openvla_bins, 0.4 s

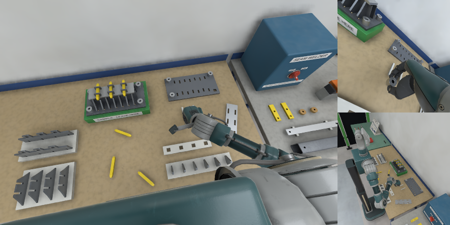R 89 45 735, 2 45 89, -18 -88 45, 19, tips 15 28 124, 24 62 126, 6 62 125, -10 43 56, -22 42 51. Base. Head -10 64. Camera 742, 0 -44 -90

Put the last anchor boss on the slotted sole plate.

174 73 153 128 128 128 10 128 128 128 128 128 128 128 128 128 128 128 128 128 128 128 128 128 128 128 128
